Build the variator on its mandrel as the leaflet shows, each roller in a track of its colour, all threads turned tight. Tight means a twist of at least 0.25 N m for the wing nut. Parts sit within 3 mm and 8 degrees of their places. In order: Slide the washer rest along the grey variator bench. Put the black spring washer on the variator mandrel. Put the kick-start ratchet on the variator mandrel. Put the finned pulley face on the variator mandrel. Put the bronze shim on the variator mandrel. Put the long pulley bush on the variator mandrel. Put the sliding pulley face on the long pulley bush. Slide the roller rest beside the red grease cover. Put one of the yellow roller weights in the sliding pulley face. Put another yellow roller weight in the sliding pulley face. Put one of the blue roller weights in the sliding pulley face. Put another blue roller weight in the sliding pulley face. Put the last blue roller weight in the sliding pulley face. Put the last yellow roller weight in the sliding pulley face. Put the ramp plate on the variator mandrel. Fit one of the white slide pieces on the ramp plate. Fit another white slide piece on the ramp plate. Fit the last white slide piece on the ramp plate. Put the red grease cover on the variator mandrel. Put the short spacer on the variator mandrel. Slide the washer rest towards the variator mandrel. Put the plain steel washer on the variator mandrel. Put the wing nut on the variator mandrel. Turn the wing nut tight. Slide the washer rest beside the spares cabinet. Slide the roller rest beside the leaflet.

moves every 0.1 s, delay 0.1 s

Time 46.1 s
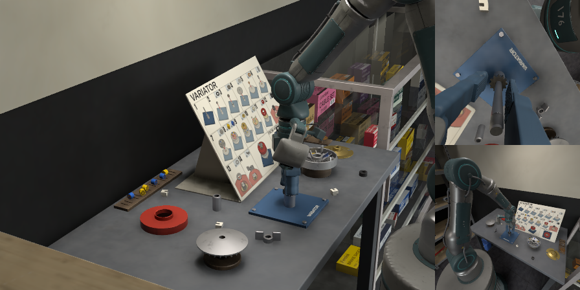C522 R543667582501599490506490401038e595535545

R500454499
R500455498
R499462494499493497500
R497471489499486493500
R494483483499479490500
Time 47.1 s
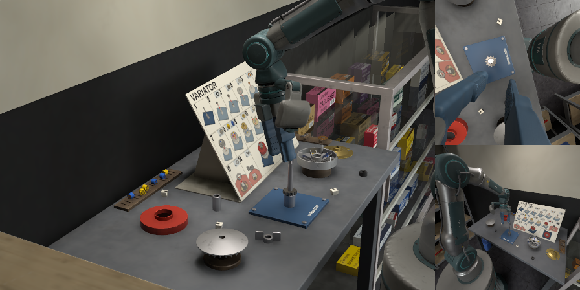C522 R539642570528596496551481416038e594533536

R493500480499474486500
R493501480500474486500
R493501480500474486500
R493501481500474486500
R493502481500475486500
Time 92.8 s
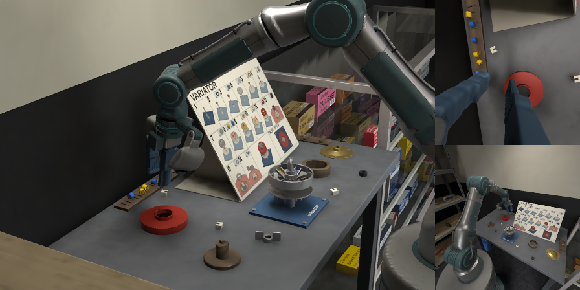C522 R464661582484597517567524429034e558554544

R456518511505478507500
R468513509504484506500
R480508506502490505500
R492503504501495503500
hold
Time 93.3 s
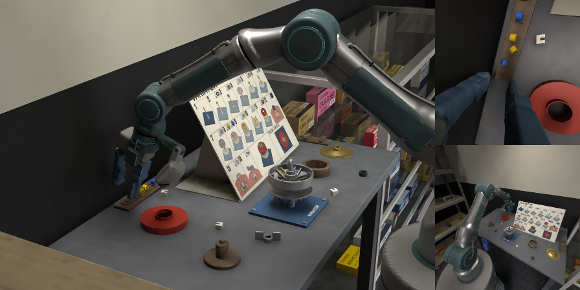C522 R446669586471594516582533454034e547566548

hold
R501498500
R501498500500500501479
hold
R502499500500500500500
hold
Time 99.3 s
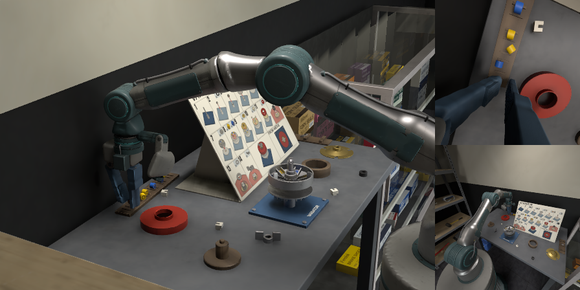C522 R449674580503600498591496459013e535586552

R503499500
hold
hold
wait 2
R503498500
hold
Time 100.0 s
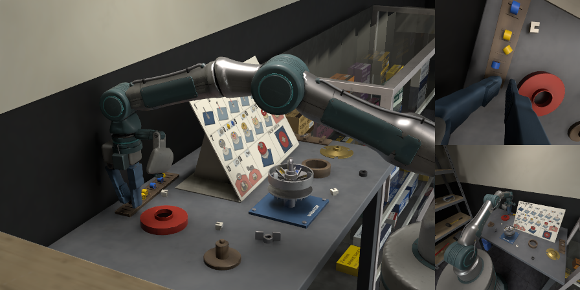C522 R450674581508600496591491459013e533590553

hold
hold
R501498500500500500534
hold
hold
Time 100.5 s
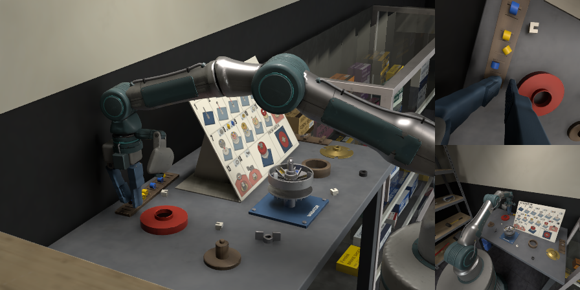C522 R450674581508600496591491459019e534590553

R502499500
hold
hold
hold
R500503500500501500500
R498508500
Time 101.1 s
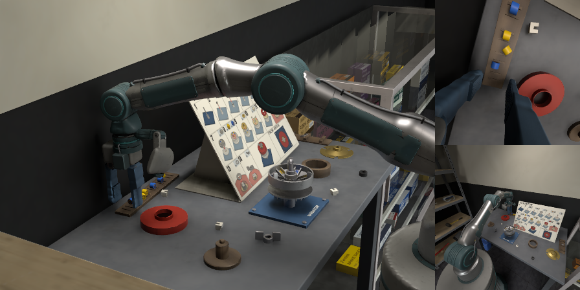C522 R450674581508600496591491459047e534590553

R498510500500501500500
R500508500
R501506500
R501505500
R501503500
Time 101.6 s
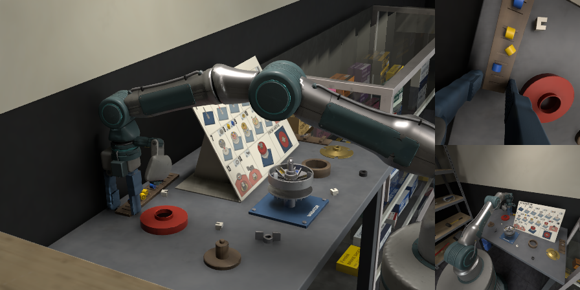C522 R449680581508600496590491458047e532594554

hold
hold
hold
R502498500500500500491
hold
hold
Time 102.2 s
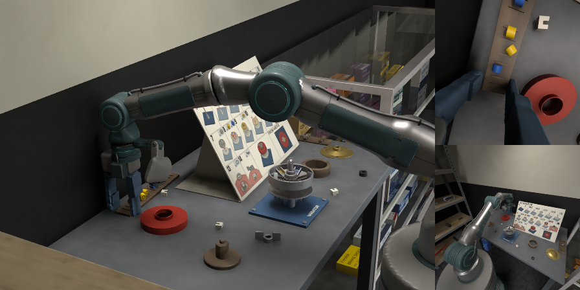C522 R449680581508600496590491458047e532594554

hold
hold
hold
hold
hold
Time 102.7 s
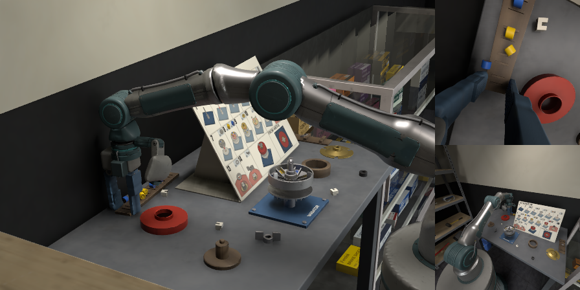C522 R448679581507600497590492458038e532593553

hold
hold
hold
hold
hold
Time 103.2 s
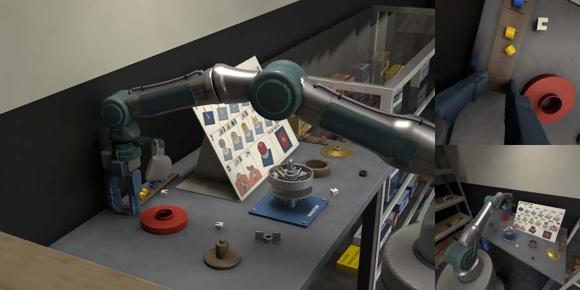C522 R448679581507600497590492458038e532593553

hold
hold
hold
R501498500500500500500
hold
R502499500
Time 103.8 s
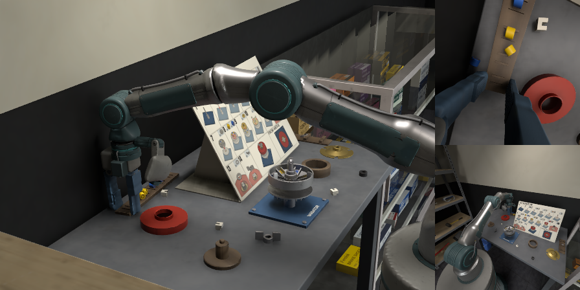C522 R448679581507600497590493458038e532593553

hold
hold
R502498500500500500500
hold
hold
hold
R501498499500500500509
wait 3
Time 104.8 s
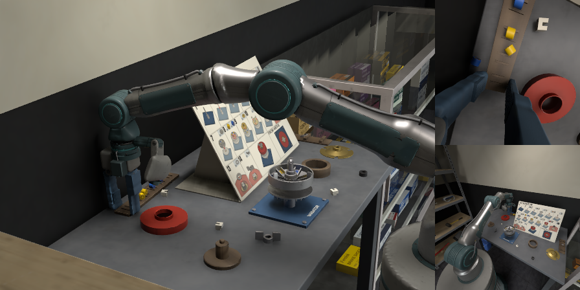C522 R448679581507600497590493458047e532593553

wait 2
R502500500
R504504499498500497500
R505507499498501496500
R503506499
R502498500500500500500
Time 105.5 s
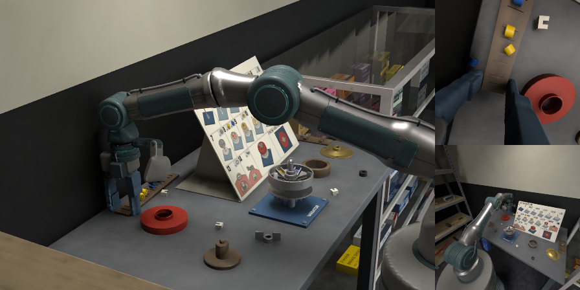C522 R448680581509599495590489458047e531596554

R502498500
hold
R503499499
hold
hold
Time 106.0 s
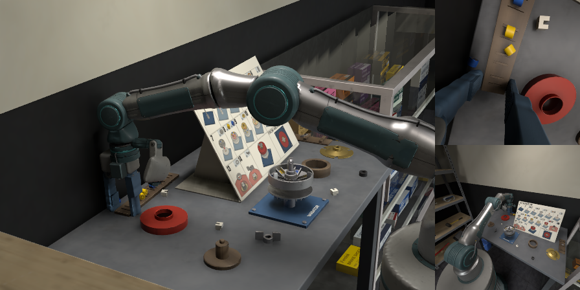C522 R449680581509599495590489458047e531596554

R502499499499500499500
R502500500
hold
hold
hold
R502500500500500499493
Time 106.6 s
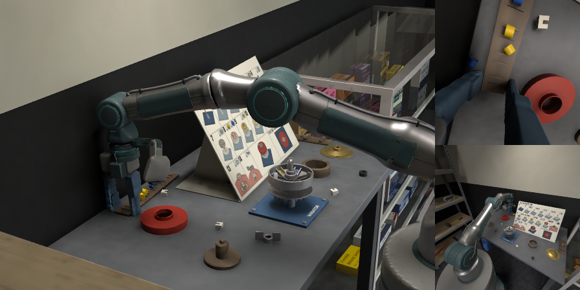C522 R449680581510599495590489458047e531597554

hold
hold
hold
hold
hold
hold
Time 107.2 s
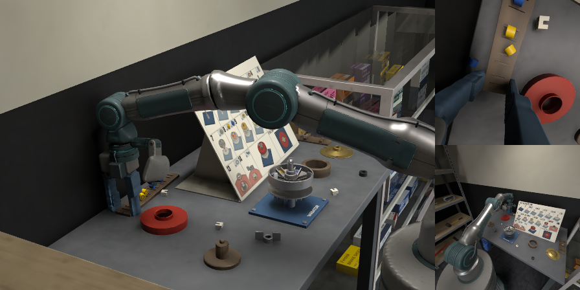C522 R449680581511599495590488458043e531598554

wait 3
R503499499
R504497498499500499500
R503497496
R501497493
R500498491500499500500
R500498491500498500500
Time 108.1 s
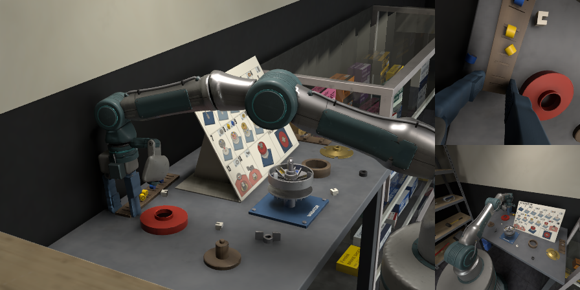C522 R449680578512599494590487458043e530598553

R500498491
R500498491500499500500
R500498490500499500500
R500498490500498500500
R500498490
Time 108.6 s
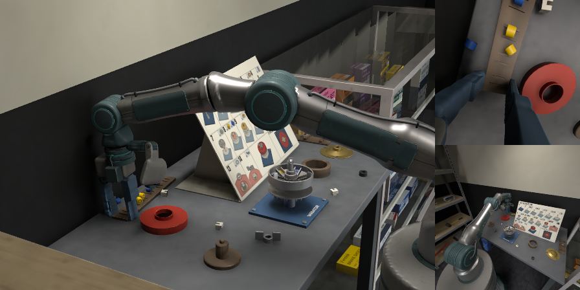C522 R448680574512599494591486460043e530598551

R501498491500499501500
R501498491500499501500
R501498491500498500500
R500498492
R500498494500499500500
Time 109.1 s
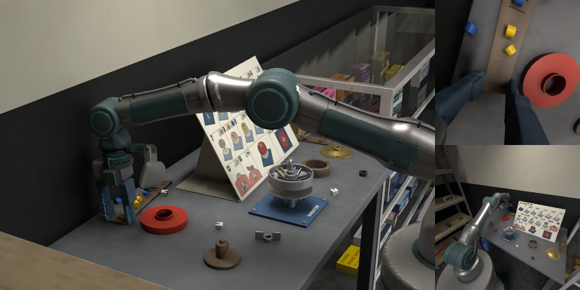C522 R447680569512599495592487463043e530596549

R501498496
hold
hold
hold
R502498496500499500500
R501498492
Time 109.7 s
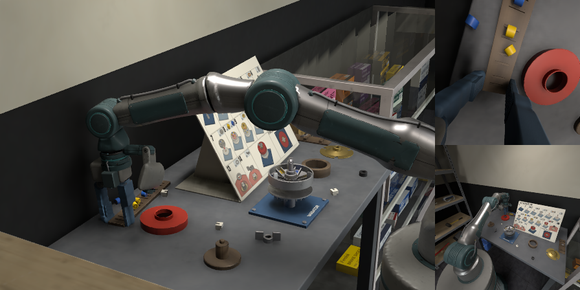C522 R447680568512599495592487464043e529596547

R500497487500498500500
R500497485500497500500
R500498482500496501500
R501498480500496501500
R501498480500495500500
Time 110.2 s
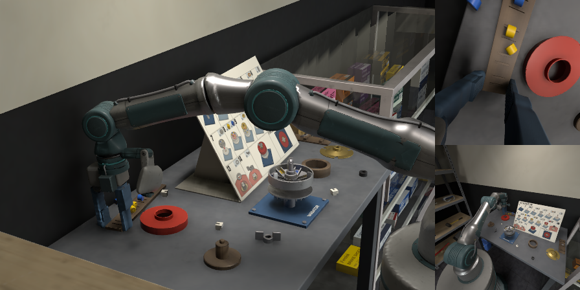C522 R446679562513599495594487468043e529595544

R501498480500495500500
R502498480500495500500
R503497479500495500500
R504498479500494500500
R505498480500494500500
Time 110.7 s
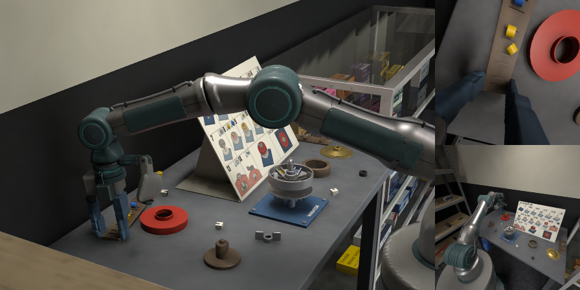C522 R446679551513599497596487476043e529592538

R506498481499493500500
R507498480499493500500
R508498481500493500500
R509498481500492500500
R510498482499492501500
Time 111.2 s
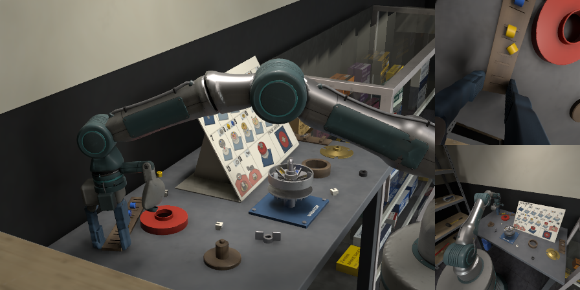C522 R448679541513599498598487488043e530587533

R511498483499492501500
R513498483500491500500
R514498484500491500500
R514497485500491500500
R515497486500491500500
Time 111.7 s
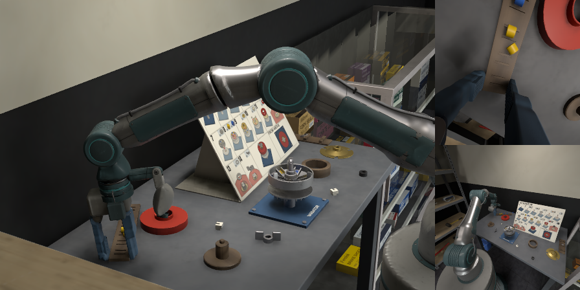C522 R453679532513599499599487504043e534579528

R515498487500491500500
R516498488500491500500
R516498489500491500500
R515498490500492500500
R513498492500494500500
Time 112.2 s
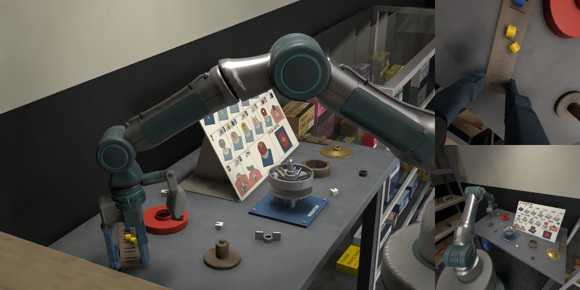C522 R460679525513599501597487520043e538572524

R512498494500495500500
R509498495500496500500
R507498497
R504498498500499500500
hold
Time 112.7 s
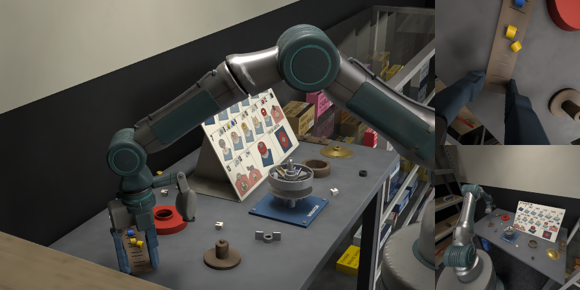C522 R465679522512599503595487528043e541568522

R501498500
hold
hold
R501499500
R501500500
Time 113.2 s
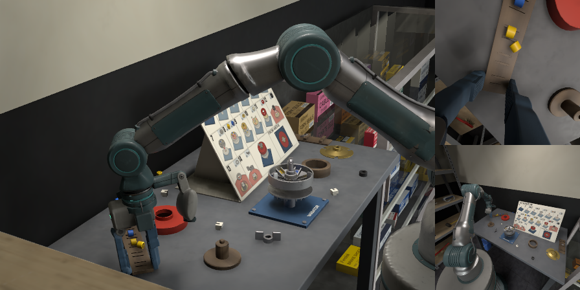C522 R465679522512599503595487529043e541568522

R502501500
R502501500
hold
R501500500
hold
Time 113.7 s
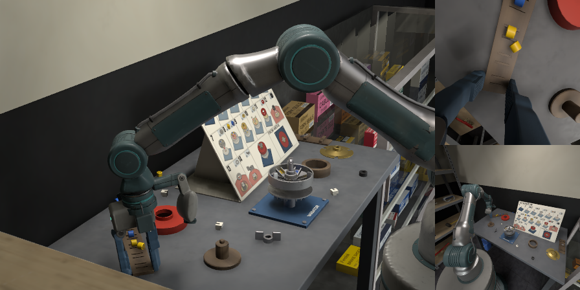C522 R465680522512599503595487528043e541568522

R501498500
hold
hold
hold
hold
hold
R501499500500500500504
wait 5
R502491500
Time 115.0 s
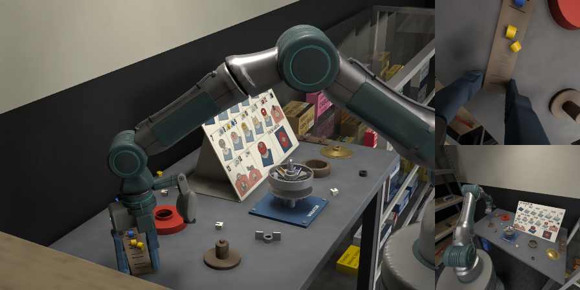C522 R465680522513599503595487528047e541569522

R503484501500501500500
R502478503500508499500
R501477505500516498500
R499481506500527497500
R499487507500535497500
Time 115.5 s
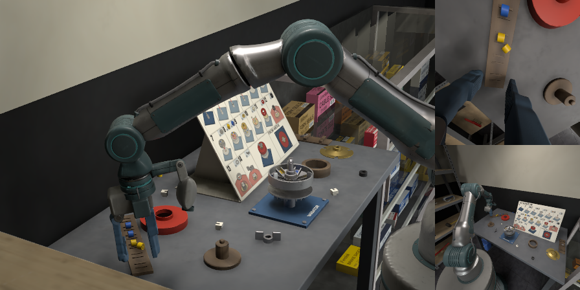C522 R465671523515599501598485513047e542566523

R499492508499539496500
R498492509498539496500
R498493509498539497500
R497494509498540497500
R497497509497540497500
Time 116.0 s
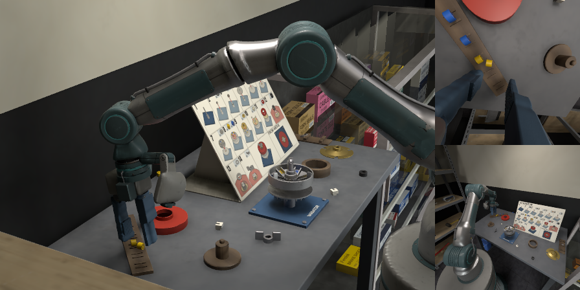C522 R464668527517598487582479447047e541568528

R497499509497539497500
R497500509497539498500
R497501509496539498500
R496502510496540499500
R495503510496540499500
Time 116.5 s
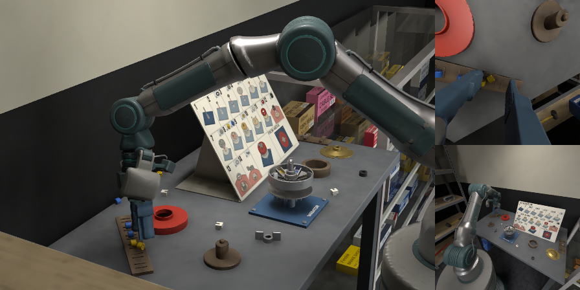C522 R461668532507596473527472408047e543567535

R495503510496539500500
R496504510496537500500
R497502509497529501500
R498501506498520501500
R499500503500510501500
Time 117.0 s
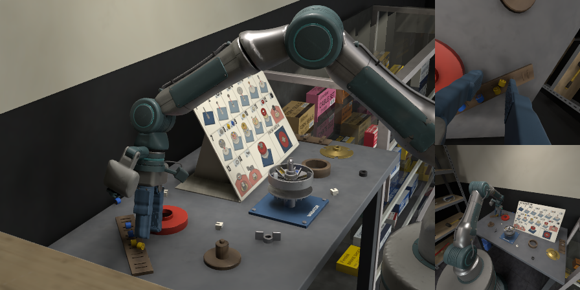C522 R459671537489594468468466412047e547563540

R500499501
R501498499500500500500
hold
hold
R502498500500500500469
hold
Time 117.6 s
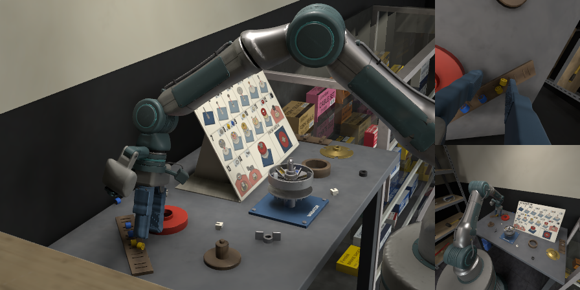C522 R458671537487594468463466414047e548562540

hold
R501499500
hold
hold
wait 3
R500501496
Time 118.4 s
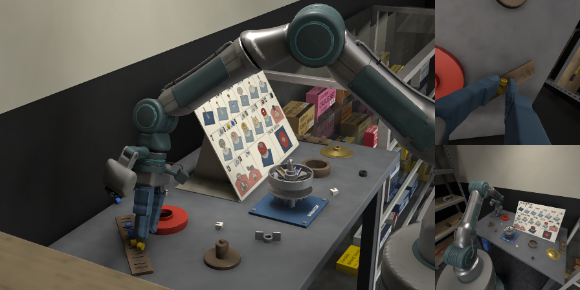C522 R458671537487594468463466414016e548562540

R498505492500501501500
R498511493
R499513496
R501512499
R501508500
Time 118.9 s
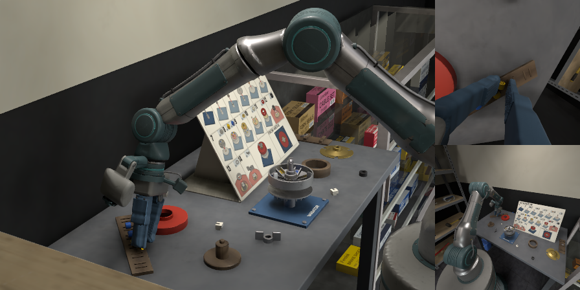C522 R457676535486594468462466414016e546564539

R502503500
R502500500
hold
hold
R501498500500500500493
hold
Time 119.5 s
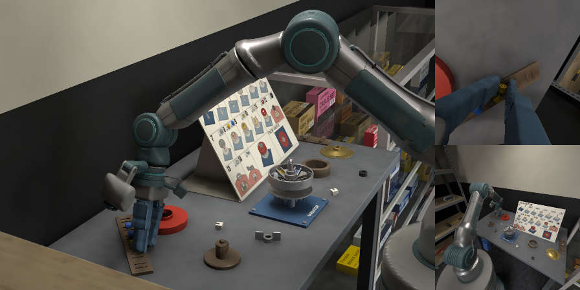C522 R457678535486594468462466414016e545565539

hold
hold
R501497500
R502490501500500500496
R505482503501499500500
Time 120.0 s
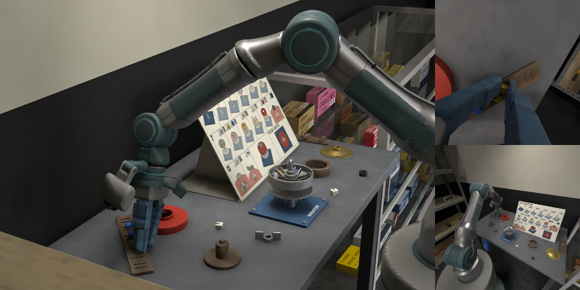C522 R457678535486594468462466414012e545565539

R515476510502495500500
R526476517504491499500
R537478526506488498500
R543483531507486497500
R546485533508485498500
